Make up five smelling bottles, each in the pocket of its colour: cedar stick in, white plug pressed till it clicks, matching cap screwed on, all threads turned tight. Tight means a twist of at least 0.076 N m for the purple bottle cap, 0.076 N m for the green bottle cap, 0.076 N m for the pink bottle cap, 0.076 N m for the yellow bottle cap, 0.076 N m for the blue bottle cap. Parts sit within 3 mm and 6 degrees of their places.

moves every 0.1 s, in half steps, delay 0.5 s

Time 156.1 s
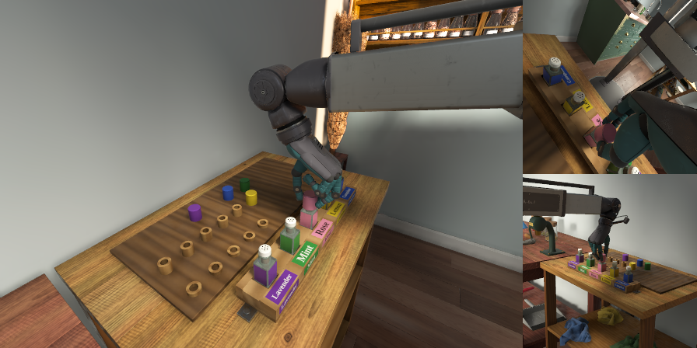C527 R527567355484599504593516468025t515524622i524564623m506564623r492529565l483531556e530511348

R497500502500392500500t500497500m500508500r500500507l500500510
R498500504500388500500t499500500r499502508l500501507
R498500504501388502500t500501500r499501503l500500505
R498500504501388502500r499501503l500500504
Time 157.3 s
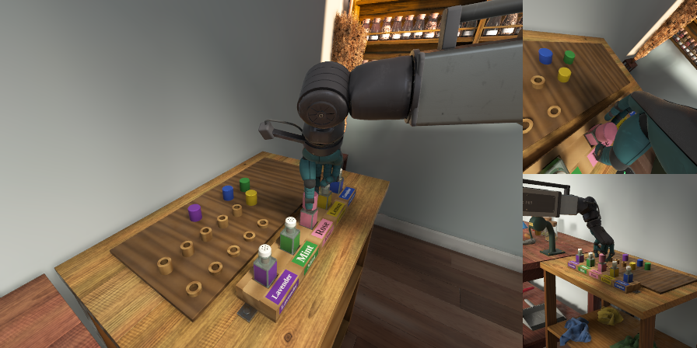C527 R526567355498599484517516597042t515519622i524576623m506576623r491531578l482532569e547511327

R497498500500388503500
R497498500500388503500
R499498498497386502500
R500500500497386502500
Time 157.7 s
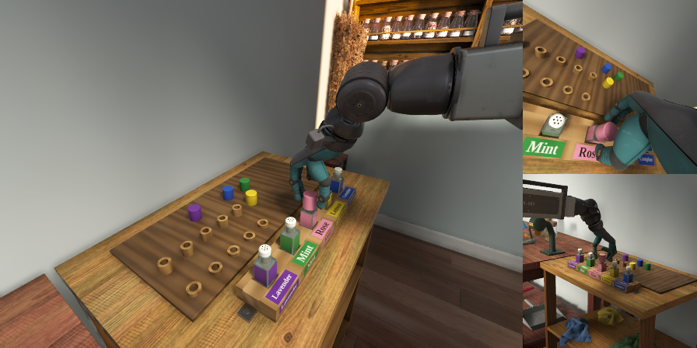C527 R526568355511599488439517577042t515519622i524576623m506576623r491532578l482532570e561510330

R500500500497388502500
R500498497496388501500
R500498497497388500500
R502500499497386500500
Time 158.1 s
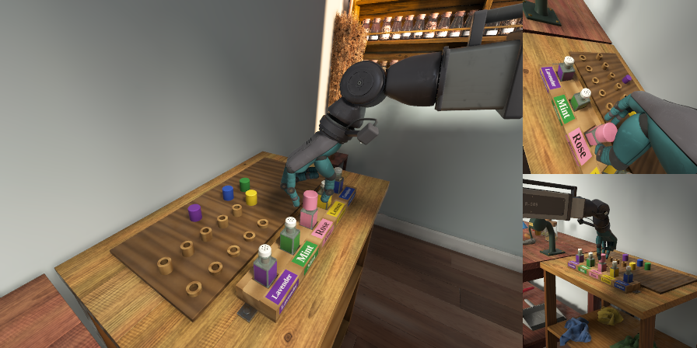C527 R526567355517599502402517495042t515519622i524576623m506576623r491532578l482532570e565510345

R503500500497386500500
R503498500499388498500
R503498500499388498500
R503498500498388497500
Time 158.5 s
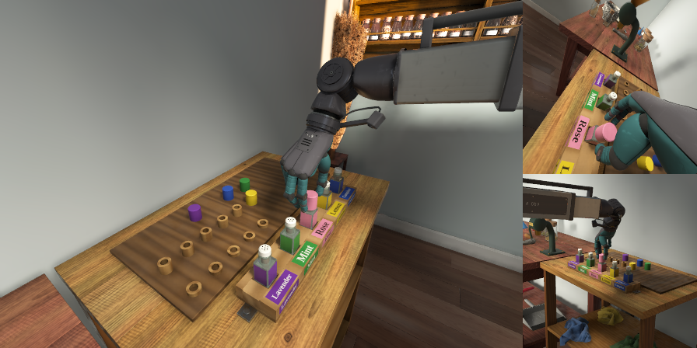C527 R526567355509599513438516423042t515519622i524576623m506576623r491532578l482532570e556510357

R502498503498390497500
R502498503499396498500
R501500502499434498500
R500500500500476497500
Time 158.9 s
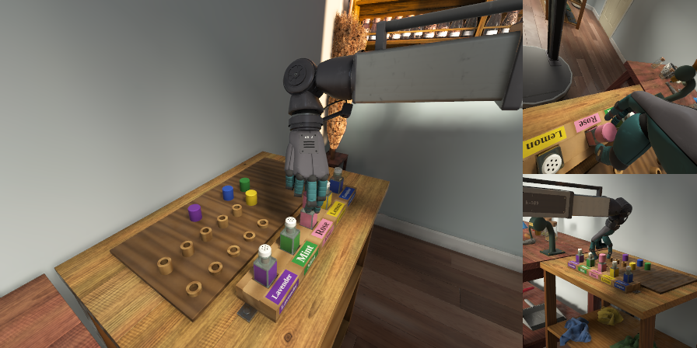C527 R526567355498599517506517402042t515519622i524576623m506576623r491532578l482532570e544510360

hold
hold
R501498504500506500500t500502500i500499500m500499500
R501498504500510500500t500506500i500495500m500496500
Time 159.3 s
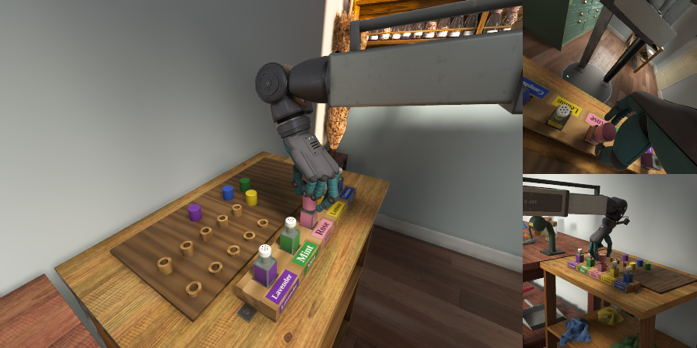C527 R526567355488599511573516434042t515519622i524576623m506576623r491532578l482532570e532511354

R500498503500510500500
R500500500500508500500t500505500i500495500m500496500
R501500502500506500500t500505500i500495500m500496500
R500500503500506500500i500495500m500496500
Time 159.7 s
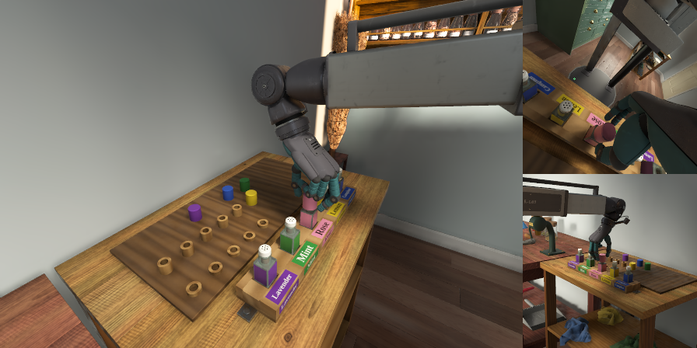C527 R526567355489599511575516436042t515519622i524576623m506576623r491532578l482532570e531511353

R498500501500514500500t500505500i500495500m500496500
R498500501500528500500t500502500i500495500m500496500
R498500501500562500500t500500499i500501500m500496500
R497502500500598500500t500504499i499498500m500499500
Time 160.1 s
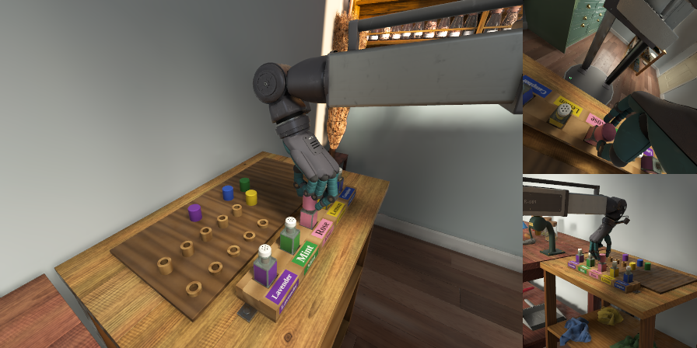C527 R527567355489599512571516431030t515525622i524569623m506571623r491532578l482532570e531510354

R498502501498614501500t501510497i499496499m500498499r500499498l501500499
R497500502500616503500t501515496i499493498m500496498r500499496l502499496
R497500502501618502500t502514496i499492498m500495498
R497500502500618500500m500494498r500499496l502499496
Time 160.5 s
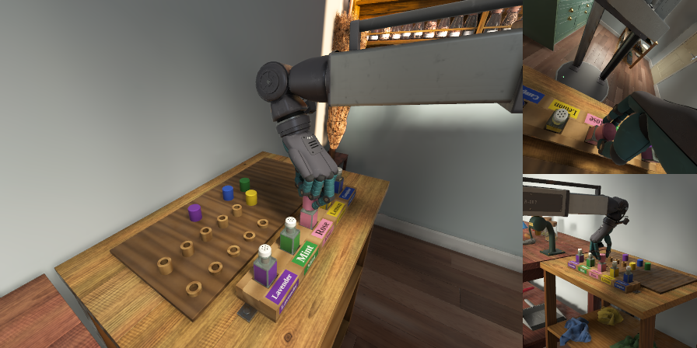C527 R526567355493599514551516416026t515526623i524566623m506567623r491532578l482532570e534510357

R498500504500616500500r500499496l501499496
R496500505501616502500r500499496l501499496
R499500506502618503500r500499496l501499496
R501500504501618502500r500499496l501500497
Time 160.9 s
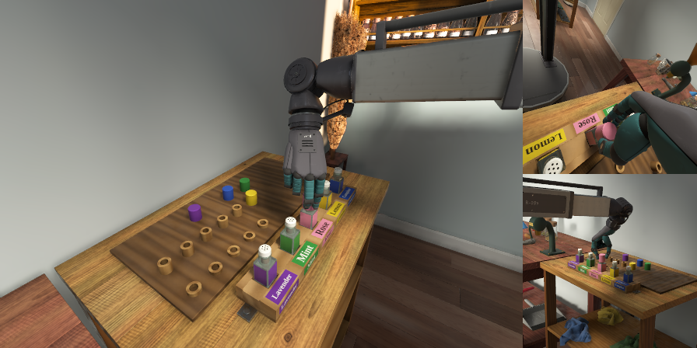C527 R526567355504599516479516404023t514529622i524566623m506568623r492531576l483531568e545510361

R501500504501616502500
R501502504503616500500r500499496l500501498
R502502503503616500500
R502500503503616500500r500499496l500501498
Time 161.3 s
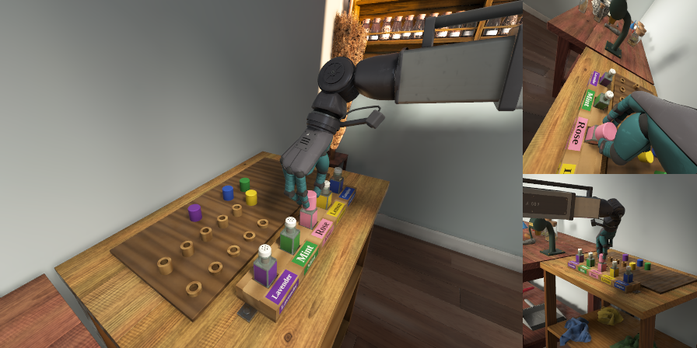C527 R526567355515599505408516465023t515529622i524566623m506567623r492530571l483530562e563510352

R501500504502618499500
R501500504502618499500r500500497l500501499
R502500503503616498500
R504502502503616498500
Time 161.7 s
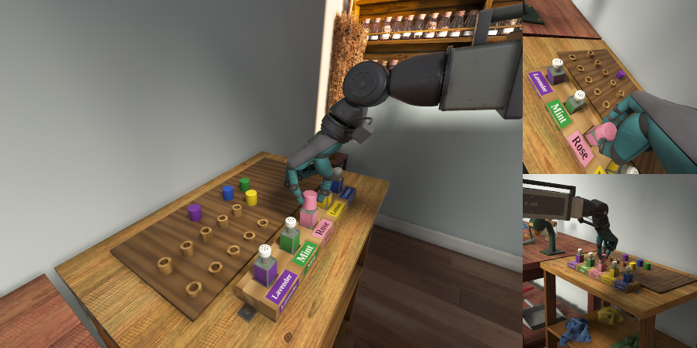C527 R526567355514599493409516539023t515529622i524566623m506567623r492529568l483530559e567510341

R504502502500618497500r500501498l501500500
R504500502500618497500
R501500502499618496500
R502502499499618496500
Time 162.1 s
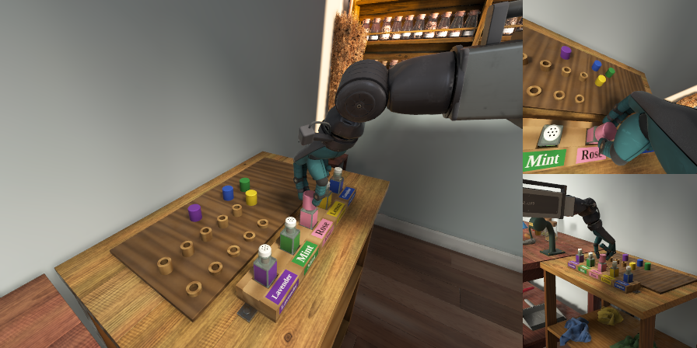C527 R526567356501599484481516597023t515529622i524566623m506567623r492528565l483531557e557510327

R502502499499618496500
R502500499500616497500
R499500498499616498500
R499500498499608498500
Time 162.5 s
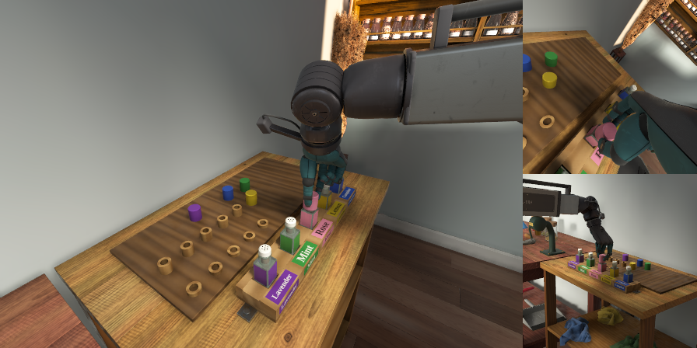C527 R527567356489599487555516582023t515529622i524566623m506567623r492529564l483531556e545510328

R500500500498568497500
hold
R501500502497504500500
hold
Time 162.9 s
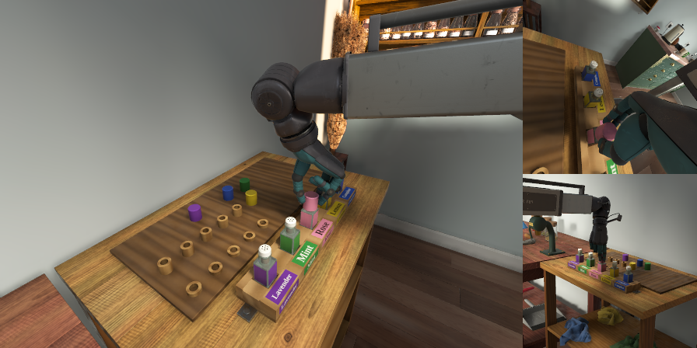C527 R527567355483599500598516510023t515529622i524566623m506567623r492529564l483531556e531511337

R500500503500500500500
Rt502509498i499494499m500496499
Rt501503500i500498500m500499500
R500500500500498500500t500499500i500501500m500501500r500500501
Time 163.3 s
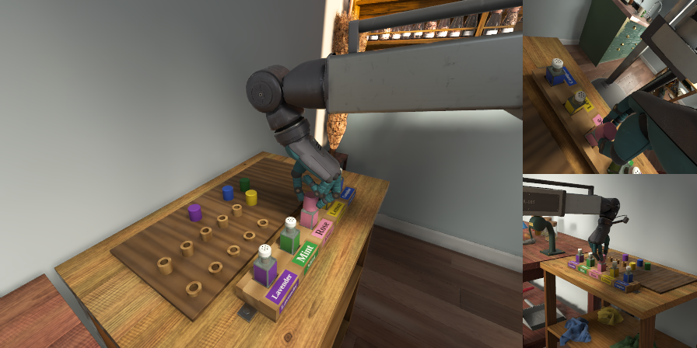C527 R527567355486599505594515470023t515529622i524566623m506567623r492529564l483531556e529511347

Rr500500501
R500500503500498500500i500501500m500501500r500500499
R500500503500496500500t500499500i500501500m500501500r500500499
R501500502500486500500t500497500i500503500m500503500
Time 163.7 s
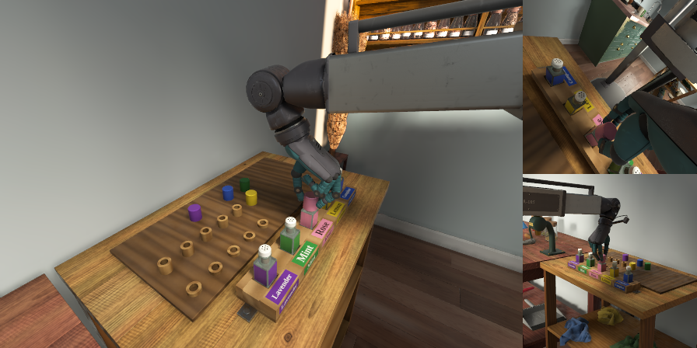C527 R527567355486599505594515469024t515528622i524566623m506567623r492529564l483531556e529511347

R501502502500450500500t500492500i500506500m500508500r500500503l500499503
R500502503498412501500i500507500r499501507l499500505
R501500504498392501500m500504500r499501505l499501510
R499500506500388500500
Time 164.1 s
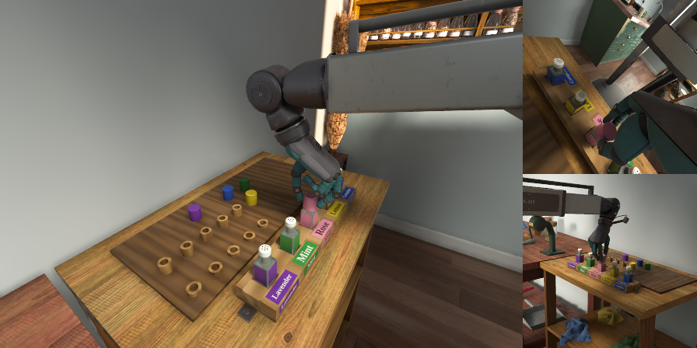C527 R527567355485599505595515471027t515527622i524568623m506569623r493529565l483531557e529511347

R499500506501388502500r499502507
R498500504501388502500
R498500504501388502500r500501504l500501502
R498500504501388502500r500500502l500501504
